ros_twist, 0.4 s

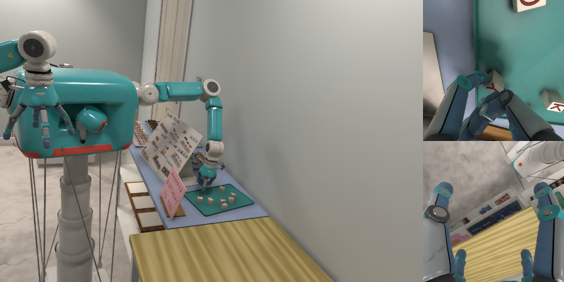R 442 -197 442, 0 0 -100, 0 100 0, 126, tips 0 -73 123, 72 0 123, 0 72 123, -72 0 123. L 232 523 31, -6 -8 -100, 65 75 -10, 0, tips 0 -24 80, 16 0 125, 0 5 97, -15 0 125. Base. Camera 1288 -327 759, -73 59 -34, 58 80 15

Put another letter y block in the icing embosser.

right_twist: {linear: {x: 0.000, y: 0.000, z: 0.000}, angular: {x: 0.00, y: 0.00, z: 0.00}}
right_gripper: {position: 0.126}
right_thumb: {thumb_x: 0.000, thumb_y: 0.000, thumb_z: 0.000}
right_index: {index_x: 0.000, index_y: 0.000, index_z: 0.000}
right_middle: {middle_x: 0.000, middle_y: 0.000, middle_z: 0.000}
right_ring: {ring_x: 0.000, ring_y: 0.000, ring_z: 0.000}
left_twist: {linear: {x: 0.000, y: 0.001, z: 0.024}, angular: {x: 0.00, y: 0.00, z: 0.00}}
left_gripper: {position: 0.000}
left_thumb: {thumb_x: 0.000, thumb_y: 0.000, thumb_z: 0.000}
left_index: {index_x: -0.003, index_y: 0.000, index_z: -0.002}
left_middle: {middle_x: 0.000, middle_y: 0.000, middle_z: 0.000}
left_ring: {ring_x: 0.000, ring_y: 0.000, ring_z: 0.000}
cmd_vel: {linear: {x: 0.000, y: 0.000}, angular: {z: 0.000}}
